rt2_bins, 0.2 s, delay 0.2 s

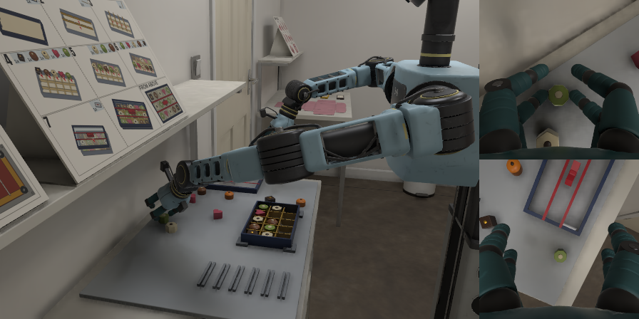R 462 -315 944, 38 18 -91, 42 -91 0, 112, tips 19 -66 131, 19 66 131, -19 66 131, -19 -66 131. L 701 28 865, 59 -42 -68, -58 -81 0, 25, tips 19 21 130, 19 -20 130, -19 -22 130, -19 21 130. Base. Camera 250 999 1364, 22 -92 -32, -97 -23 1

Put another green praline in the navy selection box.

0 128 128 128 128 128 128 0 128 128 128 128 128 128 128 128 128 128 128 128 128 128 129 128 128 128 182 128 128 128 128 128 128 128 128 128 128 127 128 128 128 128
